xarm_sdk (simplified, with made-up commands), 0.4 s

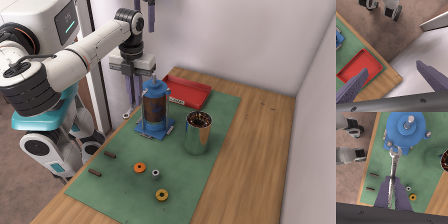R 394 -230 242, 0 0 -100, 95 -30 0, 12. L 392 273 302, 0 0 -100, -50 87 0, 128. Base. Camera 484 -860 737, 2 76 -65, 100 -1 2
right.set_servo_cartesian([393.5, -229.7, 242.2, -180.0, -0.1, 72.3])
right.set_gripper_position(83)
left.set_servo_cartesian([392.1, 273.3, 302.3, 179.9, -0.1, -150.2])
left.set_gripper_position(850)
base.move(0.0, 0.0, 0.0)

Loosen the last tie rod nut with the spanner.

right.set_servo_cartesian([474.8, -226.3, 248.0, -180.2, 0.3, 77.4])
right.set_gripper_position(0)
left.set_servo_cartesian([392.4, 273.9, 301.7, 180.0, -0.1, -150.2])
base.move(-0.2, 0.1, 0.0)
